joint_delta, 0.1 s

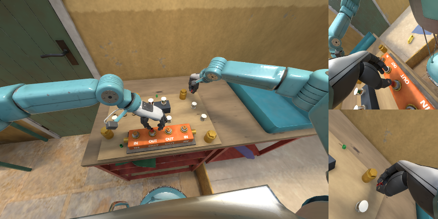R joints 92 46 -95 90 55 -53 53, 625 -240 106, 1 0 -100, 100 8 1, 5, tips 15 35 124, 24 56 125, 6 55 125. L joints 93 32 -93 115 89 -50 -12, 391 1 140, 0 0 -100, 3 100 0, 26, tips 15 -26 125, 24 -67 126, 7 -67 125. Torso joints 268. Base. Head -8 51. Camera 159 -10 536, 62 -8 -78, -13 -99 0

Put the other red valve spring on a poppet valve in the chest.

R506518504563505487490495t501506499i499497499m500497499 L488518518478589464340499t500500500i500500500m500500500 B500500500 E500500
